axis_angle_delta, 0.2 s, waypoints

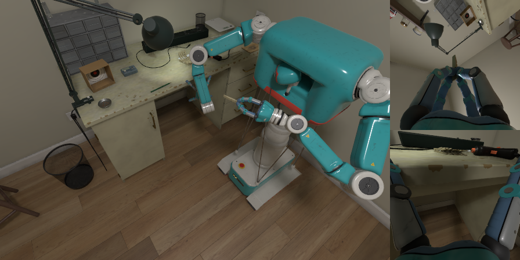R 250 -491 686, -37 -92 -12, -67 36 -65, 126, tips 0 -105 99, 104 0 100, 0 104 100, -104 0 100. L 401 -14 994, 48 -87 7, -4 -10 -99, 3, tips 0 8 123, 5 0 122, 0 -9 123, -5 0 123. Camera 881 372 1540, -37 -52 -77, -82 57 1

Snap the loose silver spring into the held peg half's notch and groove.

right position: -0.1 0.2 -0.1; rotation: 0.48 0.86 -0.14 0.3; thumb: 0.0 -0.1 -0.2; index: 0.1 0.0 -0.2; middle: 0.0 0.1 -0.2; ring: -0.2 0.0 -0.2
left position: 0.0 0.0 0.0; gripper: 0.0; thumb: -0.1 -2.3 -1.7; index: -3.0 -0.5 -2.7; middle: -0.2 3.7 -3.5; ring: 3.5 -0.5 -3.4
